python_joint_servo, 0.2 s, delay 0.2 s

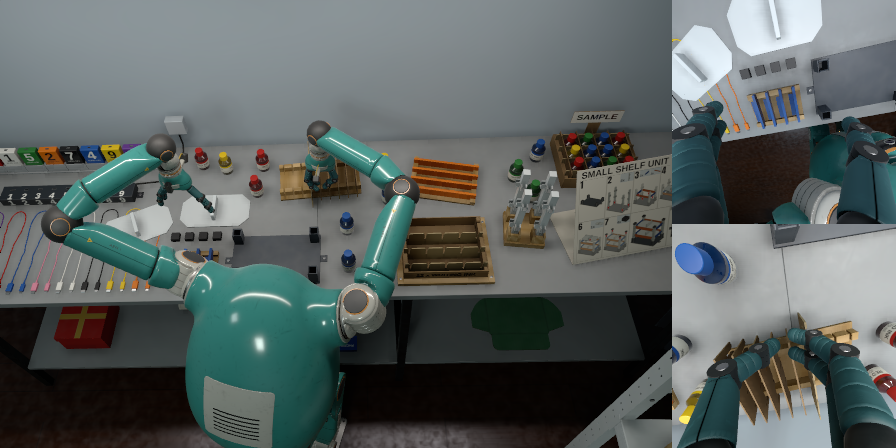R joints 129 40 -78 79 104 -91 -31, 544 11 116, -1 5 -100, -17 98 5, 8, tips 0 -13 145, 12 12 147, -12 12 146. L joints 75 132 -11 126 -41 98 -49, 294 326 249, 0 0 -100, 0 -100 0, 126, tips 0 75 145, 12 -74 147, -12 -74 147. Torso joints 348. Base. Camera -524 -407 1551, 54 19 -82, 26 -96 -5
right.servo_j([2.252, 0.691, -1.362, 1.378, 1.820, -1.585, -0.549])
right.gripper.move(0.008)
right.move_thumb(0.000, -0.013, 0.145)
right.move_index(0.012, 0.012, 0.147)
right.move_middle(-0.012, 0.012, 0.146)
left.servo_j([1.303, 2.299, -0.193, 2.205, -0.713, 1.709, -0.857])
left.gripper.move(0.126)
left.move_thumb(0.000, 0.075, 0.145)
left.move_index(0.012, -0.074, 0.147)
left.move_middle(-0.012, -0.074, 0.147)
torso.move(0.348)
base.move(0.000, 0.000, 0.000)

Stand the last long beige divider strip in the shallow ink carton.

right.servo_j([2.241, 0.516, -1.359, 1.137, 1.780, -1.591, -0.790])
right.move_thumb(0.000, -0.012, 0.145)
right.move_index(0.012, 0.011, 0.147)
left.servo_j([1.303, 2.298, -0.194, 2.207, -0.712, 1.708, -0.855])
